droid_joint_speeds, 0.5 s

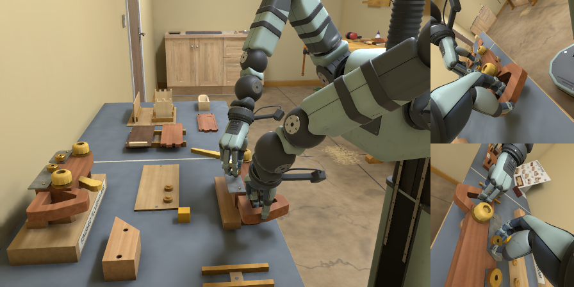R joints 147 1 20 124 -9 6 -34, 435 -27 967, 0 0 -100, 66 75 0, 17, tips 12 24 104, 20 54 105, 4 53 105, -8 36 47. L joints 131 35 29 114 9 -30 -101, 419 117 936, 0 1 -100, 9 100 1, 18, tips 12 -23 104, 20 -56 105, 5 -53 105, -8 -36 47. Torso joints 726. Base. Camera 675 746 1357, -22 -90 -37, -97 24 0

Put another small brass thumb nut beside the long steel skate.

[-0.09, -0.40, 0.87, -0.10, 1.82, -0.20, 2.50, 0.97, -0.001, -0.002, 0.001, 0.000, 0.000, 0.000, 0.000, 0.000, 0.000, 0.000, 0.000, 0.000, 0.00, 0.00, 0.00, -0.01, 0.00, 0.00, 0.00, 0.96, 0.000, 0.000, 0.000, 0.000, 0.000, 0.000, 0.000, 0.000, 0.000, 0.000, 0.000, 0.000, 0.000, 0.000, 0.000, 0.000]
